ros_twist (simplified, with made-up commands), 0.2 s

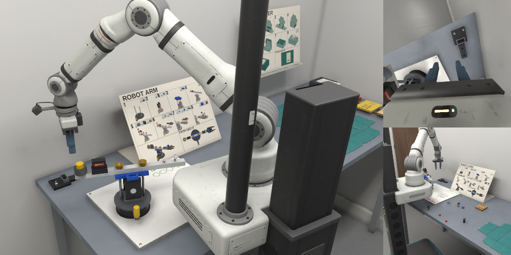R 497 410 177, 0 0 -100, 99 -11 0, 42. Base. Camera -669 625 827, 77 -45 -45, -49 -87 2

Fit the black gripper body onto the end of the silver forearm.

twist: {linear: {x: 0.188, y: -0.015, z: -0.167}, angular: {x: -0.01, y: -0.01, z: 0.54}}
gripper: {position: 0.042}
cmd_vel: {linear: {x: 0.000, y: 0.000}, angular: {z: 0.00}}
